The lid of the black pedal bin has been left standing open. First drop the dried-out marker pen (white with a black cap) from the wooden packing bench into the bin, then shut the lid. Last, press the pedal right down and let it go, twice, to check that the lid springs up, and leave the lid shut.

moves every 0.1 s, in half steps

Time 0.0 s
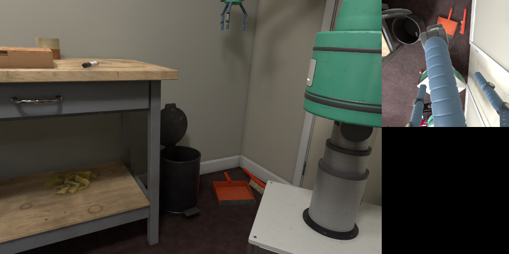C517 R559472655500600500540500592128e604333555

R500500500500500500460
R491500491500500500460
R477500477500500500460
R456502461
R439504446500502500460
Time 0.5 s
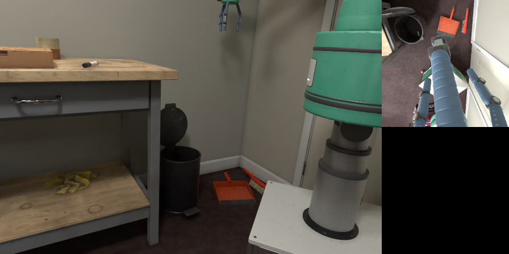C517 R552473649500600500540500591087e602332552

R430506432500502500468
R426504428
R424506429
R421508427498502502500
R421506427
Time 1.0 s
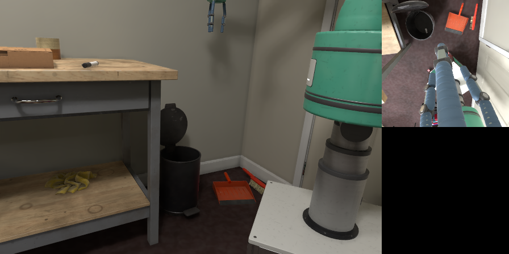C517 R531474629500600500542500591067e594330543

R424506429
R422508429498502500500
R422506429
R421506427
R423506427
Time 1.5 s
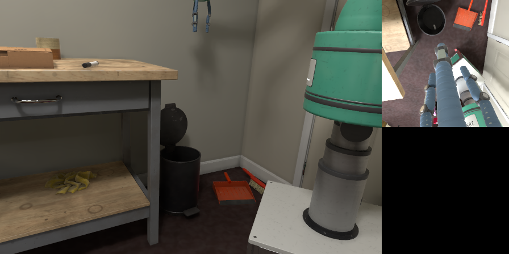C517 R510476609501600500543499590067e584329535

R424506429500502502500
R422506429
R423506427
R423506427
R424508429498502502500
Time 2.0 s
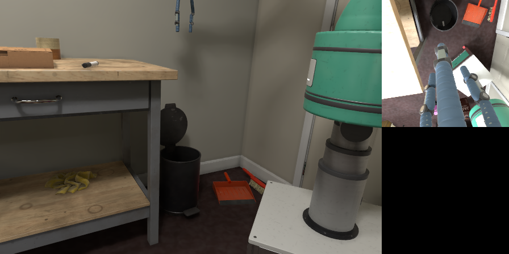C517 R489478588501600501544499590066e574331526

R422506429
R422506429
R424506429
R424506429498502502500
R422504429
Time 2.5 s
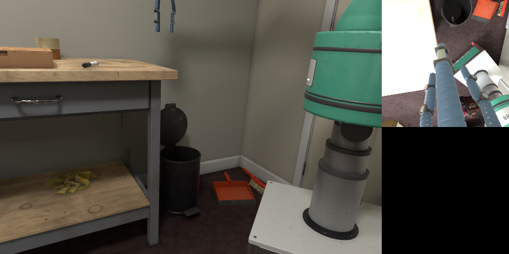C517 R468480568501600500545500589067e563335519

R421506427
R422506429500502502500
R424506429
R422506429
R422508429
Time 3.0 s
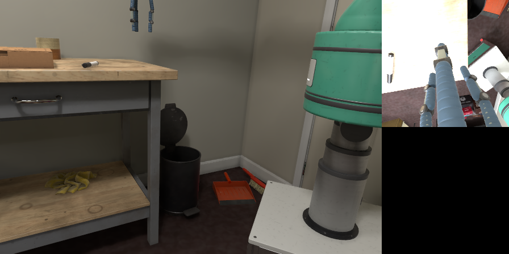C517 R447482548500600501546499589066e551342511

R423506427498502500500
R423508427
R424510429
R424518431
R426524430500502502500
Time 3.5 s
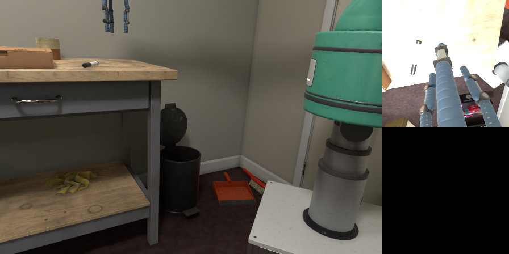C517 R428485530501600500547499588067e537352503

R428538432
R432550436498502502500
R441560446
R449566453
R462560466500502504500
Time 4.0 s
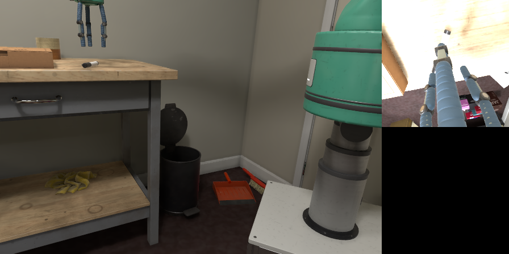C517 R409501513501600500549499587067e523369496

R475546479
R487526491
hold
R500500500
hold
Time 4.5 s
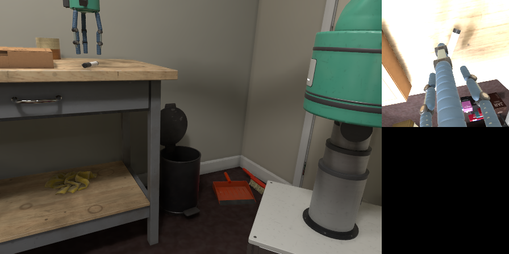C517 R407505511500600500549500587067e520375494

hold
hold
hold
R500498502
hold
hold
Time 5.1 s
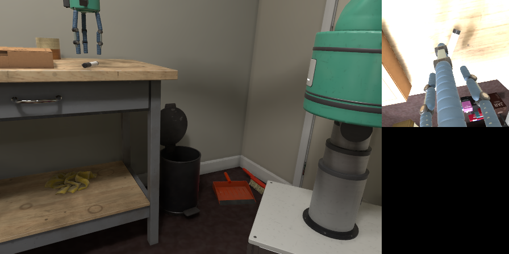C517 R407505511500600500549500587067e520374494

hold
R502516502
R502532506
R504540508
R504536506500498500460
R502530504500498500460
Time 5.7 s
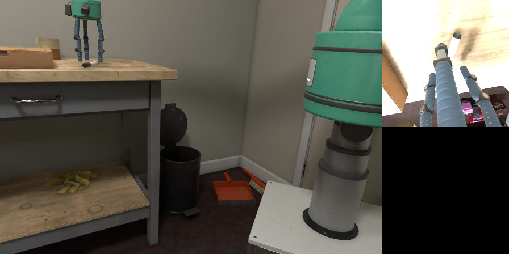C517 R408513512500600500549500587067e519378495

R500522502500500500460
R500508500
R500500500500500500460
R500500500500500500460
hold
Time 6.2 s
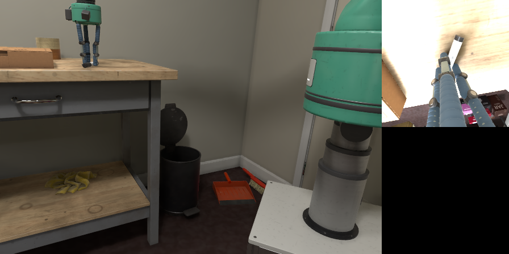C517 R407516512500600500549500587027e518380495

hold
hold
hold
R500478500
R502454502
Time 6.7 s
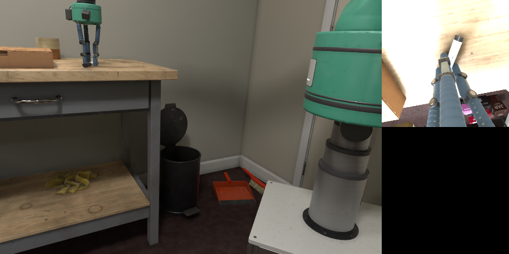C517 R408516512500600500549500587025e519379495

R509424509
R521416523
R543428545
R562454564
R573480576500498498500
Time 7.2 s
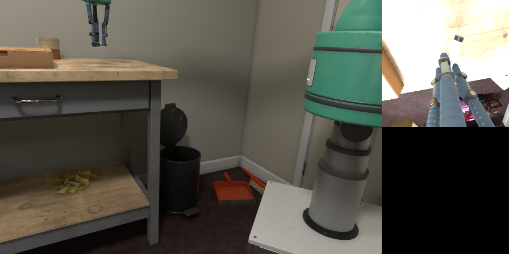C517 R416497522499600500549500587025e528364499

R575492582
R577500581
R575500582
R577498579
R577498581
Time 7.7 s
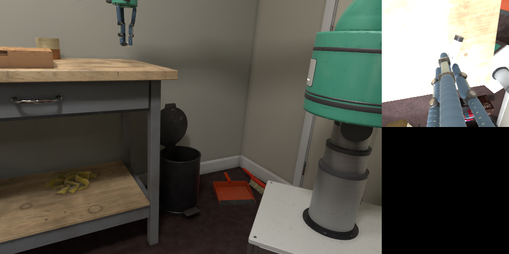C517 R437496544499600500548501588025e540353510

R577500581
R575498582
R575498582
R577498579
R577500579
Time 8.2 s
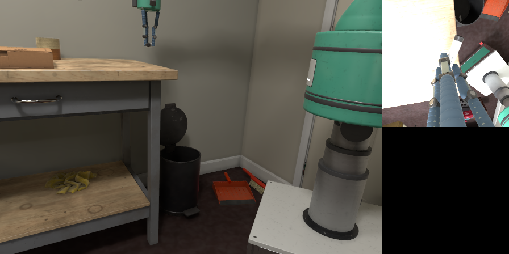C517 R455496564499600500548501588025e551347521

R575500580
R575504582502498498500
R575510582
R573522578
R571532576
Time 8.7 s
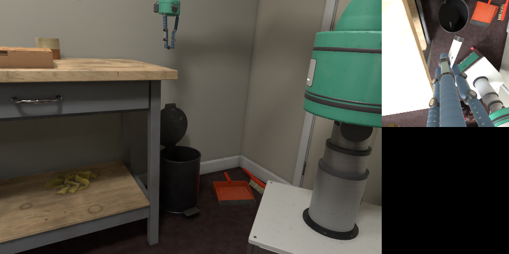C517 R478498589500600500547500588025e560345532

R568546572
R562560566
R552574557
R543586549502498500500
R532596538
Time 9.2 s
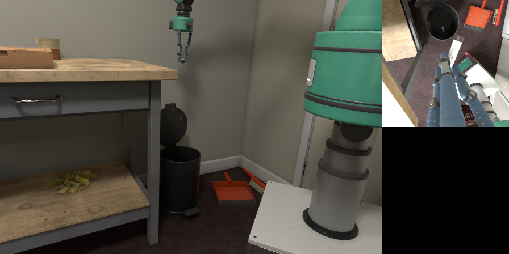C517 R492514605500600500547500588025e563354545

R524604529
R513608517
R507610510
R502610504
R498610502
